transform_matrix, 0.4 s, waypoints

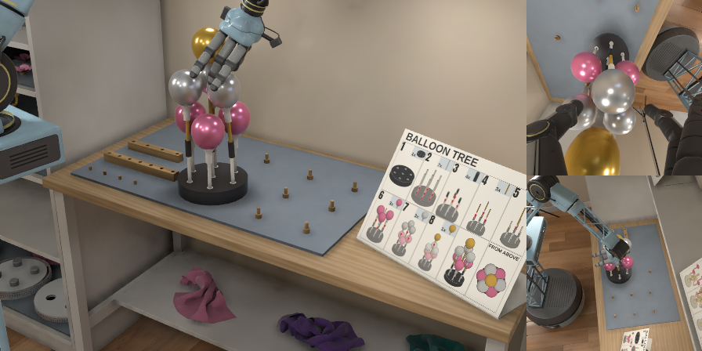R 692 -67 377, -15 40 -91, -94 -34 1, 105, tips 0 -65 176, 30 125 157, 0 63 178, -30 125 157. Camera -535 -1323 910, 67 61 -43, 68 -74 0
matrix: 0.305 -0.941 -0.148 0.692 -0.853 -0.339 0.397 -0.067 -0.424 0.005 -0.906 0.377; gripper: 0.105; thumb: 0.000 -0.065 0.176; index: 0.030 0.125 0.157; middle: 0.000 0.063 0.178; ring: -0.030 0.125 0.157

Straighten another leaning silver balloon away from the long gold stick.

matrix: 0.337 -0.939 -0.074 0.692 -0.865 -0.339 0.370 -0.067 -0.372 -0.061 -0.926 0.362; gripper: 0.092; thumb: 0.000 -0.062 0.176; middle: 0.000 0.059 0.178; ring: -0.030 0.123 0.159
